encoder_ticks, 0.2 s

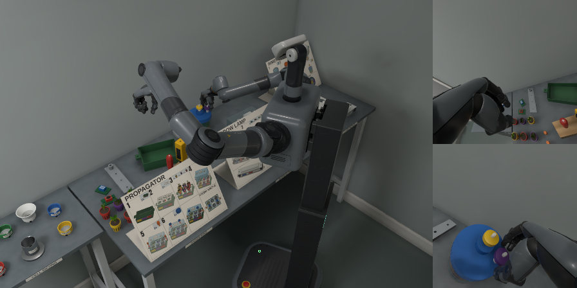R joints 19 68 -39 107 27 -68 80, 583 -390 145, 1 -1 -100, 83 -55 2, 44, tips 17 17 123, 26 77 124, 6 77 125, -13 40 66. L joints 110 89 -82 101 -86 75 -142, 548 213 518, 1 0 -100, -100 -1 -1, 16, tips 17 -31 123, 25 -63 125, 6 -63 124, -13 -41 67. Torso joints 803. Base. Camera -185 1243 1366, 31 -71 -64, -92 -39 -1
2265,2823,1609,3262,2352,1272,2962,44,17,17,123,26,77,124,6,77,125,-13,40,66,3304,3062,1111,3202,1072,2907,436,16,17,-31,123,25,-63,125,6,-63,124,-13,-41,67,803,0,0,2048

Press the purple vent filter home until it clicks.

2271,2834,1622,3274,2376,1258,2951,44,17,17,123,26,78,124,6,77,125,-13,40,66,3304,3062,1111,3202,1072,2907,436,15,17,-31,123,25,-64,125,6,-62,124,-13,-41,66,803,0,0,2048
